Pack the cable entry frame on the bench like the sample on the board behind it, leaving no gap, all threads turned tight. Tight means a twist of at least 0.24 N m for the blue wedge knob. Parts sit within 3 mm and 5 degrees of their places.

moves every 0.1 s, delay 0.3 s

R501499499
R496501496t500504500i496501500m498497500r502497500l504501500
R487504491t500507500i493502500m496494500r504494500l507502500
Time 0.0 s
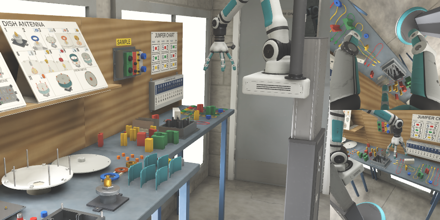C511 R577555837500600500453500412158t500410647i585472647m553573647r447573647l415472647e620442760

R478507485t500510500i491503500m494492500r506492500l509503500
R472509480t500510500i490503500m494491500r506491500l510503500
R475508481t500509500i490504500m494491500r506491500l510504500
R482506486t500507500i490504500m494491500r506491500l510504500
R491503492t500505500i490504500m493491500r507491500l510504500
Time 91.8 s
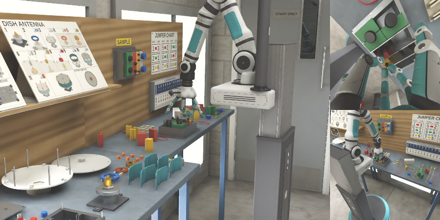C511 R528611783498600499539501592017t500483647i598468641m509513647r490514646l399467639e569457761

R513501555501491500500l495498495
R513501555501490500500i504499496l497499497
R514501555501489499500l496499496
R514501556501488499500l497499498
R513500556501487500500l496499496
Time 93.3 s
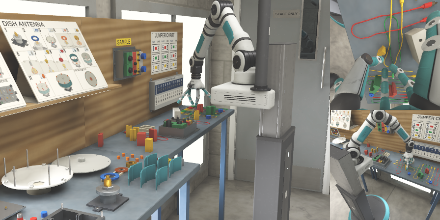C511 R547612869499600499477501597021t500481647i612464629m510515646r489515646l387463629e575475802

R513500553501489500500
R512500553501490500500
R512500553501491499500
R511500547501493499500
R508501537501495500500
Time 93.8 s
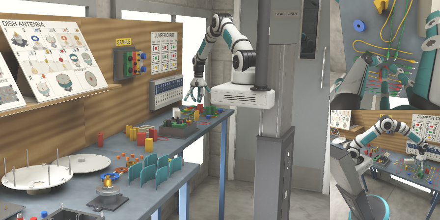C511 R553612899499600499456501590021t500481647i612464629m510515646r489515646l387463629e578491817

R505504524
R503508512502499500500
R501508504
R500506500
R500503499
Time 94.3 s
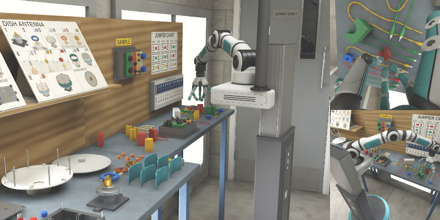C511 R558615920500600499447501585021t500481647i612464629m510515646r489515646l387463629e580513828

hold
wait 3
R500498497
R500498496
hold
R500498499
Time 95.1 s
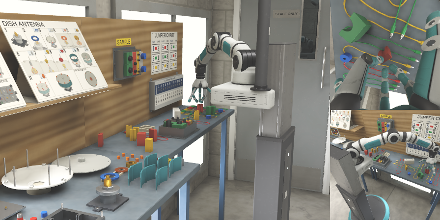C511 R558617921500600500447500585021t500481647i612464629m510515646r489515646l387463629e580516829

hold
hold
R500503499
R499508499499500500500
R499511498
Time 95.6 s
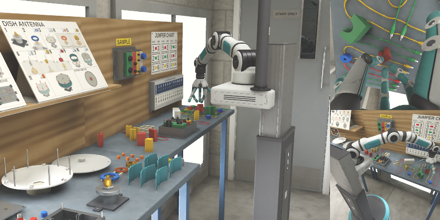C511 R558617920500600500447500585021t500481647i612464629m510515646r489515646l387463629e580515828

R500511498t500502500m500499500r501499500
R501507499t500506500m498496500r503497500
R501503499
Rt500506500m497496500r503496500
Rt500504500m497496500r503496500
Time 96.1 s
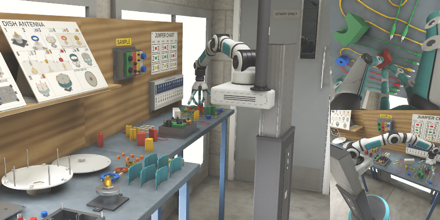C511 R557622920500600499447501585021t500482647i612464629m510515646r489515646l387463629e579519829

Rt500501499m500499500r500499500
Rt500505497i499500501m499497498r502497498l502501502
Rt500506496i497501503m498497497r502497497l505502505
R500497499t500507497i496501504m498496498r502496498l506502505
R500487498i495502505l506502505
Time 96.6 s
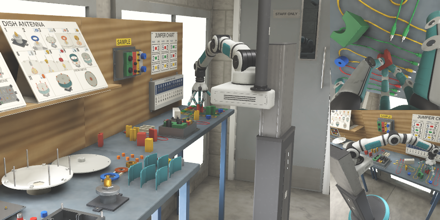C511 R557623920500600499447501585012t500487648i612464629m508512647r492512647l387463629e579520829

R500476498i494502505l505502504
R501465499t500505497i494502505m498496498r502496498l506502505
R501459498i494502505l506502505
R500460496i494502504
R498467491i496501503l501500501
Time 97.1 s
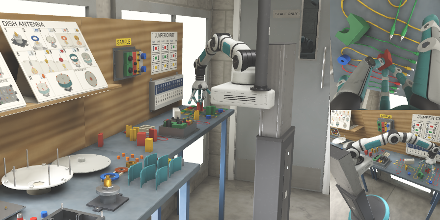C511 R557618920500600499447501585011t500488647i608465634m508512647r492512647l394465635e579517829

R495479481500501500500
R492489469500503500500i498500501l498499498
R489495458500506500500i499500500l498499498
R486497450500508500500
R485498447500509500500i499501501
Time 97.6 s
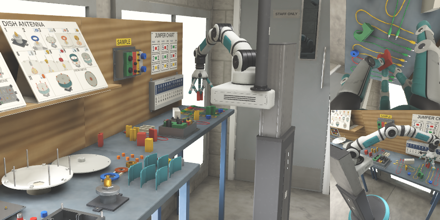C511 R556601916500600500448500585011t500488647i601467639m508512647r492512647l398467638e580503824

R485498447500510500500
R486499447499511500500
R485499447499512500500
R485499447499512500500i500500499m499496498r501495498
R486499447499512500500
